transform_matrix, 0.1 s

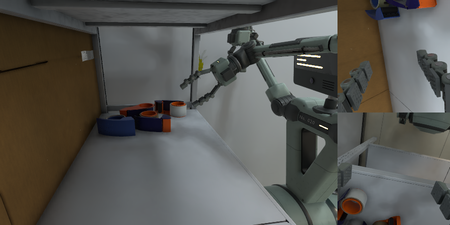R 356 -215 1208, 0 0 -100, 0 100 0, 116. L 603 -41 1150, 82 -3 -57, -57 -9 -82, 73. Camera 769 599 1313, -13 -93 -33, -99 13 0
right matrix: -1.000 0.002 0.001 0.356 0.002 1.000 0.001 -0.215 -0.001 0.001 -1.000 1.208; gripper: 0.116
left matrix: 0.027 -0.567 0.823 0.603 -0.995 -0.095 -0.032 -0.041 0.096 -0.818 -0.567 1.150; gripper: 0.073

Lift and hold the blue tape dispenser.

right matrix: -1.000 0.002 0.000 0.356 0.002 1.000 0.002 -0.215 0.000 0.002 -1.000 1.208
left matrix: 0.191 -0.507 0.841 0.644 -0.924 -0.382 -0.021 -0.059 0.332 -0.773 -0.541 1.136; gripper: 0.062
